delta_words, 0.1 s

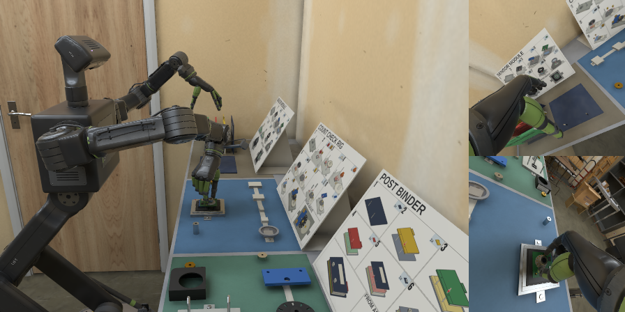R -78 517 1111, 0 100 0, -41 0 -91, 16, tips 15 25 124, 15 69 126, 6 43 74, -10 40 66, -21 39 59. L -122 301 1546, 1 100 0, -100 1 -6, 96, tips 15 12 123, 21 -106 124, 4 -106 125, -13 -107 122, -28 -104 102. Base. Camera 565, 0 32 95, 100 -1 0

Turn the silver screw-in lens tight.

R right 0 ccw 25t500500500i500500500m500500500r500500499l500500500 L right 0 B500500500
